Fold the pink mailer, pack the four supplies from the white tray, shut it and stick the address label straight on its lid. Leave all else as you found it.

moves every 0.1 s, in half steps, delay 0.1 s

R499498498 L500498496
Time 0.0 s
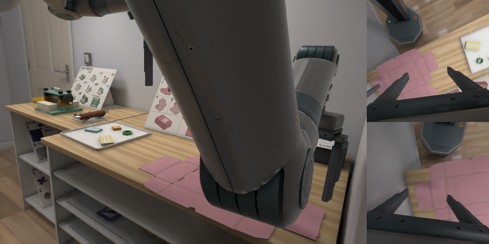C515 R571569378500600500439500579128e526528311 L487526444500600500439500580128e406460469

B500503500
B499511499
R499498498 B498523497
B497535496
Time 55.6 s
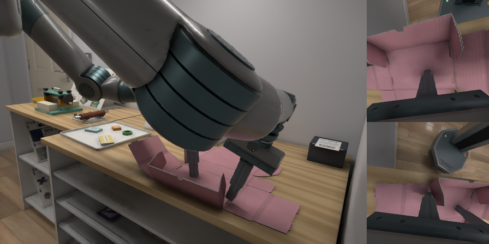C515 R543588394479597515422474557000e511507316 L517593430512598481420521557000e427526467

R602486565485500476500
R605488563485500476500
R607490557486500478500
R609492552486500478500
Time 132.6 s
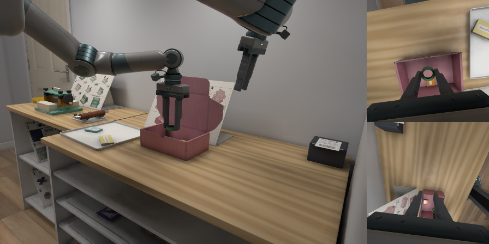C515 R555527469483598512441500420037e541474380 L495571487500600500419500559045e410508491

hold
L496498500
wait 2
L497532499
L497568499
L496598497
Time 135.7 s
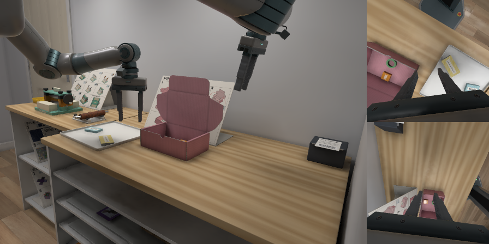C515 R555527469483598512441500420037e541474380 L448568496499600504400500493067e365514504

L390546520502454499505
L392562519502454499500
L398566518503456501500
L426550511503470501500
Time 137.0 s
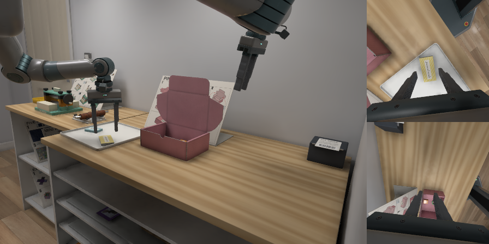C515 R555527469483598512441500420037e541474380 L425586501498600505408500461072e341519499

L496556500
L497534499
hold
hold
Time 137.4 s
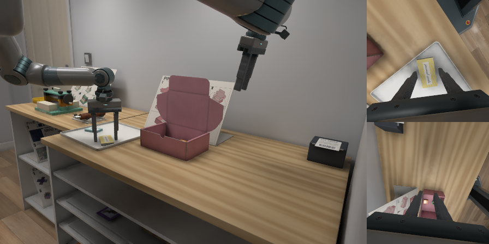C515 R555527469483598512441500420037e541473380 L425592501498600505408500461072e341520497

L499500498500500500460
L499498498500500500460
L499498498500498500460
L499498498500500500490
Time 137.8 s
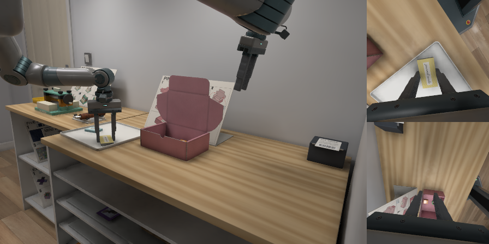C515 R555527469483598512441500420037e541473380 L425592501498600505408500460051e341520497

L499490498500500500490
L499452498500500500490
L502406499500500500500
L514374501500506500500
L530370500498514501500e545462544
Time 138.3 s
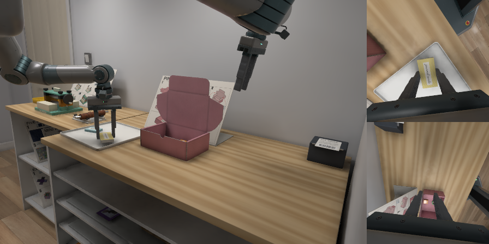C515 R555527469483598512441500420037e541473380 L425583501498600506408501461051e341517500

L557396500498528501500
L583430502498538501500
L599464502500546500500
L605482504500550500500
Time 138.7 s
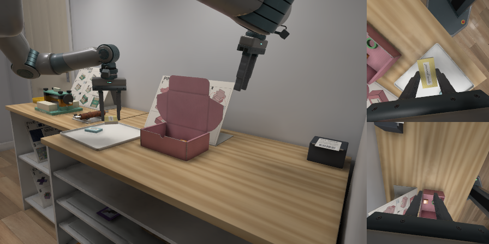C515 R555527469483598512441500420037e541474380 L435567502499600505403500476051e354513506

L607492503502550499500
L606496501502550499500
L604498502502550499500
L604496502501550497500
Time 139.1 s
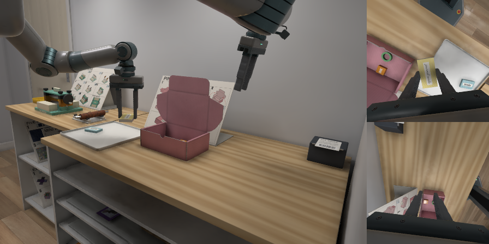C515 R555527469483598512441500420037e541474380 L453566502500600505400499505051e371510507

L605496504499550498500
L605496504501550497500
L607496503501550497500
L604500502501550497500
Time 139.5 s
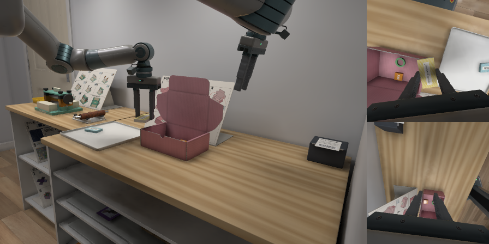C515 R555527469483598512441500420037e541474380 L471566503501600505406500533051e387506506

L595516502502546499500
L582532503502540499500
L554530502502526499500
hold
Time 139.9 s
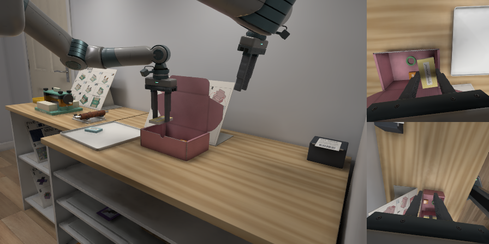C515 R555527469483598512441500420037e541474380 L486569503502600504417499556051e400502502

hold
hold
hold
hold
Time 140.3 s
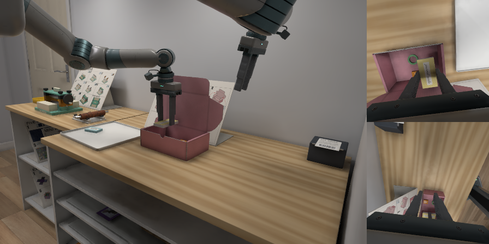C515 R555527469483598512441500420037e541474380 L488570503503600505419500559051e401503502

L499498498
hold
hold
hold
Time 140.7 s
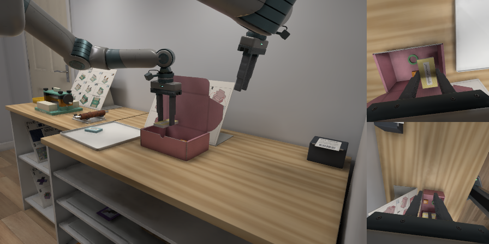C515 R555527469483598512441500420037e541474380 L489571503503600505419500559051e401503502

L498532501500502500500e508504493
L501568502e513514482
L500598500
L500600500
L497582499
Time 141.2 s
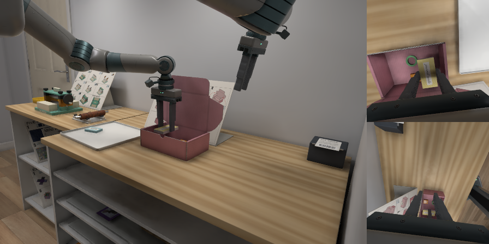C515 R555527469483598512441500420037e541474380 L489582504502600504420500560051e402506498

L497558499501500497510
L496530500501500497509
L496514500
hold
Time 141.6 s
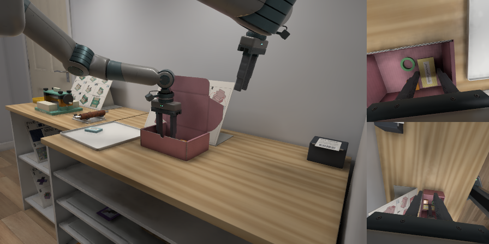C515 R555527469483598512441500420037e541474380 L489591504503600504420500560060e403509495

L497492499
L497452499
L498406501
L498372501
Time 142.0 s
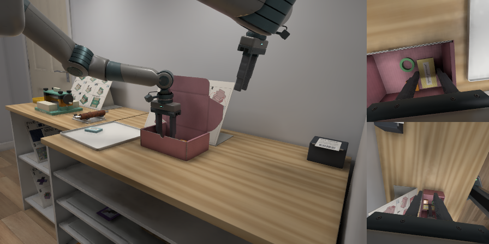C515 R556528469483598512441500420037e541474380 L489588504504600504420500560060e401507497

L491364500500504500500e496448543
L463390511498514501500
L427426522499528503500
L398464534499540503500
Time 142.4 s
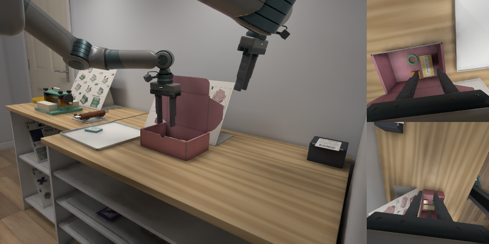C515 R556527469483598512441500420037e541473380 L487568505504600505422500563060e396500506

L383486540498546501503
L375498542498548501500
L374504540498548501500
L376504541500550500500
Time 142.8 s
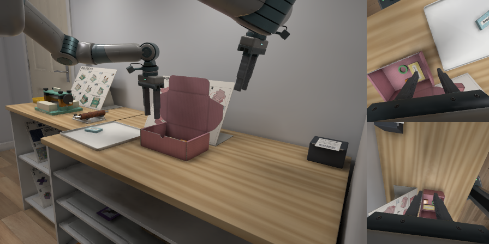C515 R555527469483598512441500420037e541473380 L468565511505600503441500581063e377499514

L378504540500550500500
L378504540498550501500
L378502540499548503500e389464522
L376502541499548503500e392460519
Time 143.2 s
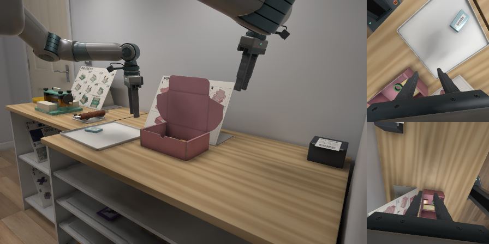C515 R555527469483598512441500420037e541473380 L448566518506600502467500594063e356494518

L378504540500548500500
L376512541500548500500
L378520540500548500503
L378536540500548500500
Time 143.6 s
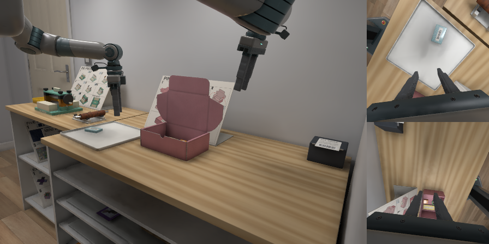C515 R555527469483598512441500420037e541474380 L425569527506600500497500600066e337488520

L380548539500548500500
L380560539500548500500
L388560537500546500500
L418544525501532502500
